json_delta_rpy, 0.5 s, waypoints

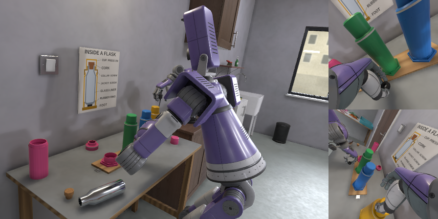R 446 -240 296, 0 0 -100, 54 84 0, 47, tips 15 16 124, 24 78 125, 6 78 125, -10 41 66. L 344 76 70, 0 -1 -100, -97 -23 0, 17, tips 14 -28 124, 24 -61 125, 6 -60 125, -11 -43 56. Base. Camera -240 931 571, 47 -85 -24, -85 -51 13

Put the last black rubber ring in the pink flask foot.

{"right": {"position": {"x": 0.0, "y": 0.2, "z": 0.7}, "rotation": {"roll": 0.0, "pitch": -0.1, "yaw": 0.0}, "thumb": {"thumb_x": 0.1, "thumb_y": -0.2, "thumb_z": 0.0}, "index": {"index_x": 0.0, "index_y": 0.2, "index_z": 0.0}, "middle": {"middle_x": 0.2, "middle_y": -0.7, "middle_z": 0.0}, "ring": {"ring_x": 0.0, "ring_y": 0.1, "ring_z": -0.5}}, "left": {"position": {"x": 54.6, "y": 67.7, "z": 5.4}, "rotation": {"roll": 0.3, "pitch": -0.4, "yaw": 1.9}, "grip": 0.03, "thumb": {"thumb_x": 1.1, "thumb_y": -12.4, "thumb_z": -3.0}, "index": {"index_x": -1.0, "index_y": 6.2, "index_z": -2.0}, "middle": {"middle_x": -0.2, "middle_y": 5.5, "middle_z": -2.1}, "ring": {"ring_x": 0.0, "ring_y": 0.0, "ring_z": -0.1}}, "base": {"forward": 0.0, "left": -0.1, "turn_left": 0.0}}
